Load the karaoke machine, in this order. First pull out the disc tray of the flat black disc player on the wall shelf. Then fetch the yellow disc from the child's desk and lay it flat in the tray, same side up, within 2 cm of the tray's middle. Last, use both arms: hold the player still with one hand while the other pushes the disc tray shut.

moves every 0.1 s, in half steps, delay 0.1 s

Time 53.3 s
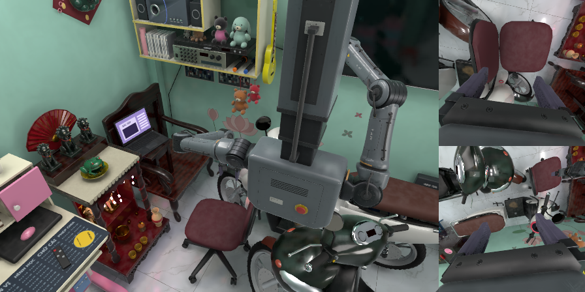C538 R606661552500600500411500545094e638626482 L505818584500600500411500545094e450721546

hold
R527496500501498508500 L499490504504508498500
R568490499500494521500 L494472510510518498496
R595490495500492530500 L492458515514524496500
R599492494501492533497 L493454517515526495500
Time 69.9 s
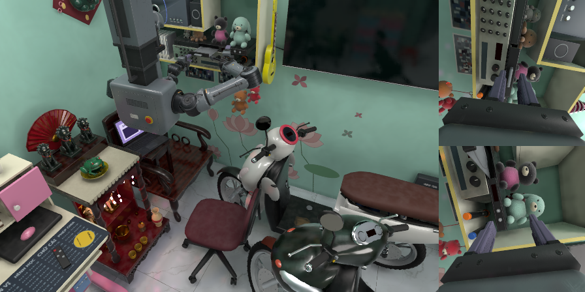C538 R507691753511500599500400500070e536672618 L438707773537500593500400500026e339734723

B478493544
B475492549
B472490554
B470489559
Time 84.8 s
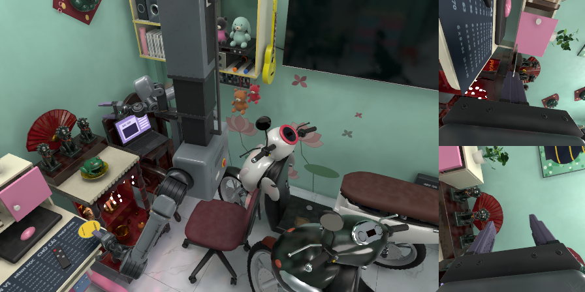C538 R325721626400500503500400500070e458702667 L318837509420501560499400500000e401782421

L490398520500522500500e476428458
L490398520502522501500
L490398520502520501500
L491400522500520500500
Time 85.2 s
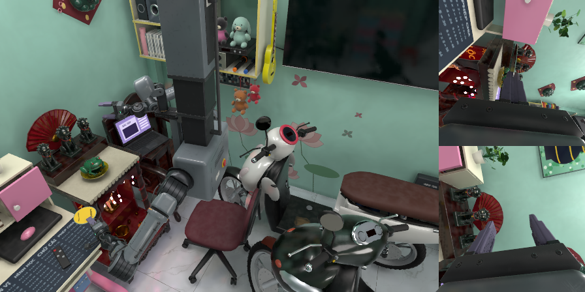C538 R325721626400500503500400500070e458702667 L316814513430500572500400500000e398767413

L491400519500522500500
L490398518500522500500
L491398519500520500500
L491400519500520500500
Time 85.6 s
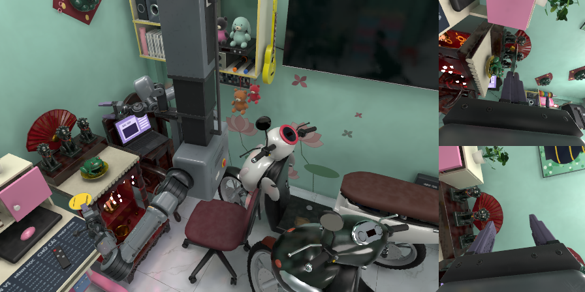C538 R325721626400500503500400500070e458702667 L314792518442500582499400500000e396756408

L491400519500520500500
L491398519500520500500
L491398519500520500500e486464501
L491400519500520500500e483466504
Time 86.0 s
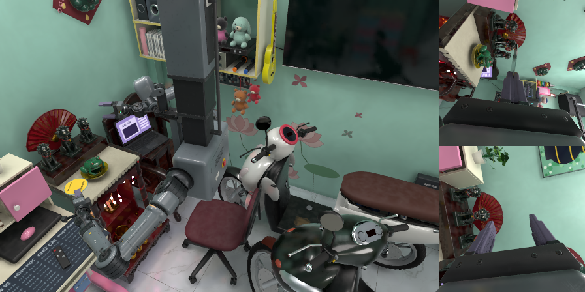C538 R325721626400500503500400500070e458702667 L312769522455500589499400500000e394748407

L491400519500520500500
L494400519500520500500
L493398517500520500500
L493398517500520500500
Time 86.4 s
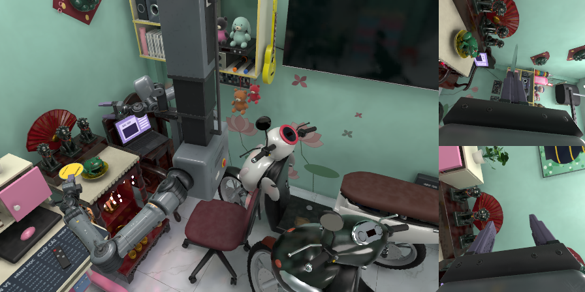C538 R325721626400500503500400500070e458702667 L311747526469500595499400500000e390743409

L491400519499520502500
L491400519499520502500
L494404516502518501500
L498442509
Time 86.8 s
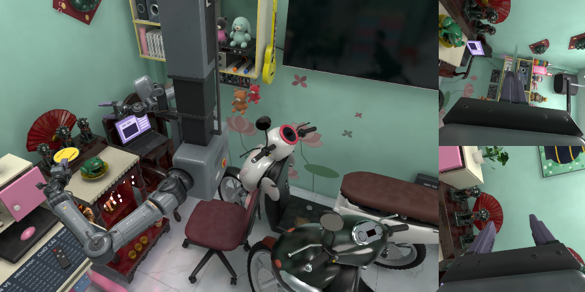C538 R325721626400500503500400500070e458702667 L309724530484501599500400501000e382738416

L499482504500502500500
hold
hold
L498500499
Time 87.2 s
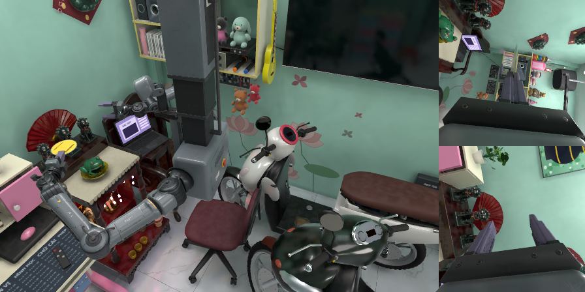C538 R325721626400500503500400500070e458702667 L308720531487500599500400500000e381737417

R500492500e500494500 L500494497e501486498
R500480500e500482500 L500480500e501474498
R500466500e500468500 L500464500e500464500
R500454500e500458500 L500456500e499458502
